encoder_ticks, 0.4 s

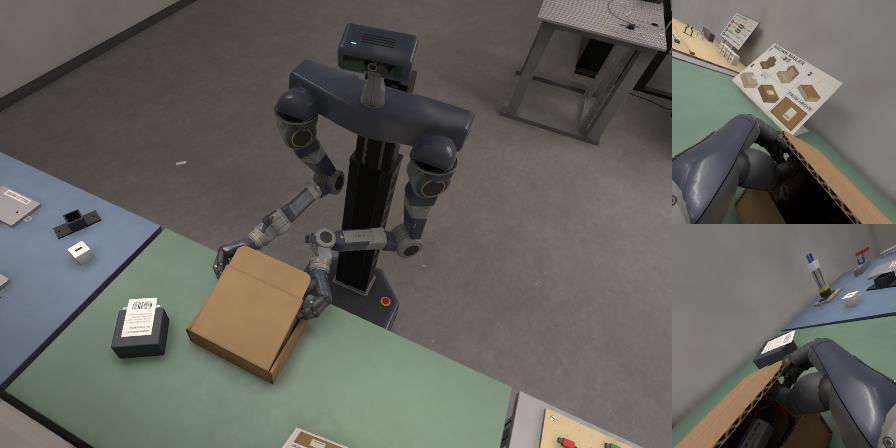R joints 42 -22 -39 113 -56 -21 114, 501 -214 104, 90 28 -32, 34 -93 14, 0, tips 21 40 124, 31 56 127, 7 51 124, -10 43 55, -22 42 51. L joints -57 4 8 96 -77 -71 148, 501 32 102, 91 -28 -31, -33 -93 -14, 0, tips 23 -41 124, 29 -57 127, 7 -50 123, -10 -43 56, -22 -42 51. Torso joints 593. Base. Camera 1011 306 1174, -61 -23 -76, -43 90 7
2525,1796,1600,3336,1413,1814,3347,0,21,40,124,31,56,127,7,51,124,-10,43,55,-22,42,51,1396,2096,2143,3143,1172,1235,3730,0,23,-41,124,29,-57,127,7,-50,123,-10,-43,56,-22,-42,51,593,0,0,2048

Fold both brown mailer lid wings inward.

2509,1802,1603,3331,1433,1809,3327,0,21,39,124,31,58,127,7,52,124,-10,44,55,-22,42,51,1396,2099,2141,3142,1183,1243,3714,0,23,-38,124,30,-59,127,6,-52,123,-10,-43,55,-21,-41,52,593,0,0,2048
